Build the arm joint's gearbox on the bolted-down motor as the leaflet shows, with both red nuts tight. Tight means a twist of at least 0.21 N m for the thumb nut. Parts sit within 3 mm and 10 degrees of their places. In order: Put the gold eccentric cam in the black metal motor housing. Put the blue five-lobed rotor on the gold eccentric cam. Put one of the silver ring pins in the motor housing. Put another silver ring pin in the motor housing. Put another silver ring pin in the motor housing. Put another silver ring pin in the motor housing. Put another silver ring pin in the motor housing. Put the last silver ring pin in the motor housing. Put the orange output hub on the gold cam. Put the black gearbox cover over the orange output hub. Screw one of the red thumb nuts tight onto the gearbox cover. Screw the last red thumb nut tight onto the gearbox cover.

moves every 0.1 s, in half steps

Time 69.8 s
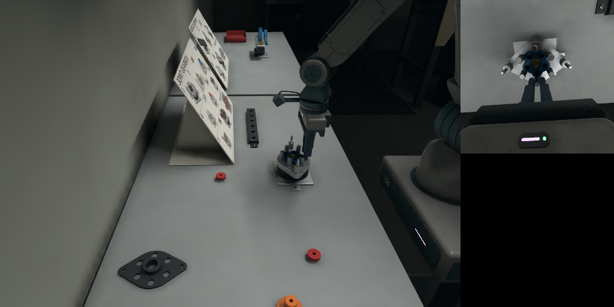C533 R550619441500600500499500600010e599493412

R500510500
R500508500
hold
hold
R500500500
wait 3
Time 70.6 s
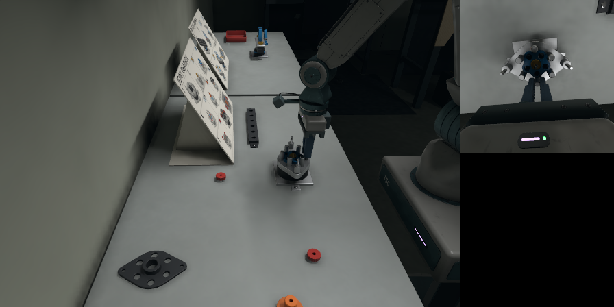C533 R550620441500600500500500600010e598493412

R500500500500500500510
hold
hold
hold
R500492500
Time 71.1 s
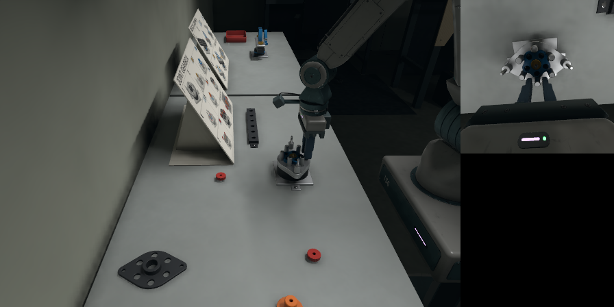C533 R550620441500600500500500600020e598493412

R500472500
R498452490
R496442467
R493450437500500500517
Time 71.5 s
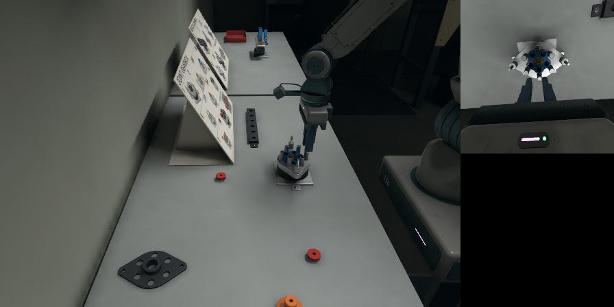C533 R550612439500600500500500600020e606491412

R491470409
R489490395
R488500389
R487502387
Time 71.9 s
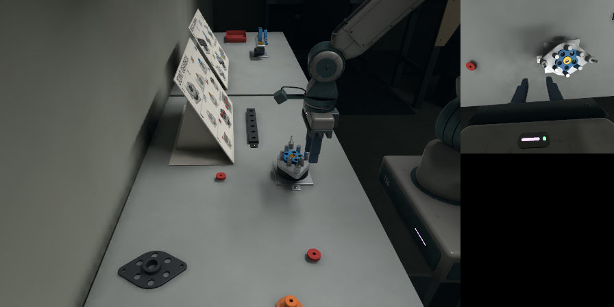C533 R548608419500600501500499600037e612489409

R488500389
R488500389
R488500389497500499500
R490502388
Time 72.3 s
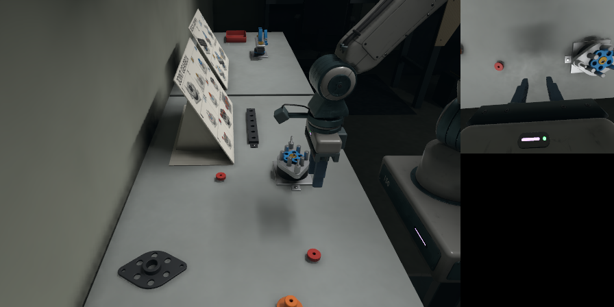C533 R546608396500600501500499600037e610490403

R488500389
R488500389
R488500389
R488502389
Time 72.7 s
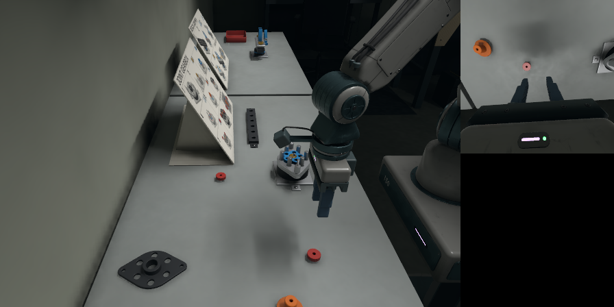C533 R543608374500600501500499600037e606492395

R488500389e483518444
R488502389
R489510391
R489526399
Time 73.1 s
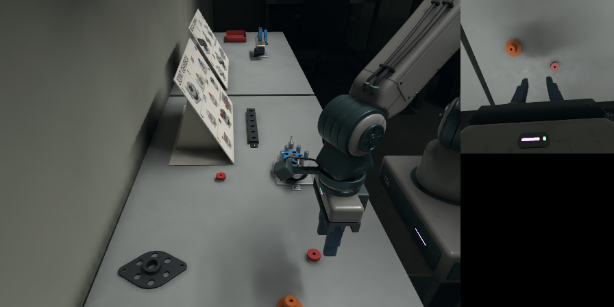C533 R541609351500600501500499600037e603497383

R492552416
R493568437
R496564467
R499546489
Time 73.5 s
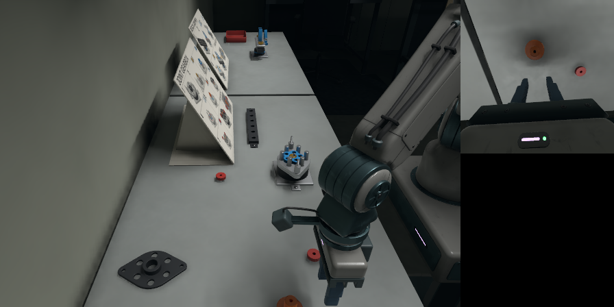C533 R539621338500600501500499600037e596504372

R500522500
R500506500
hold
hold
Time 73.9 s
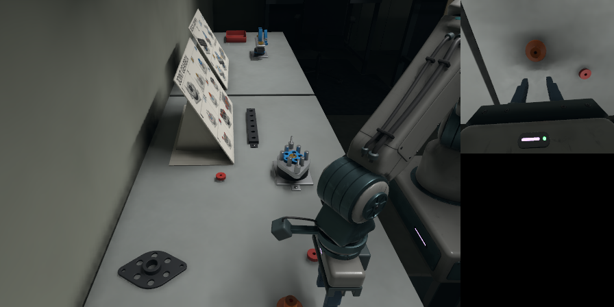C533 R539623337500600500500500600037e595505371

R477500502
R453502502
R429506504
R427514503
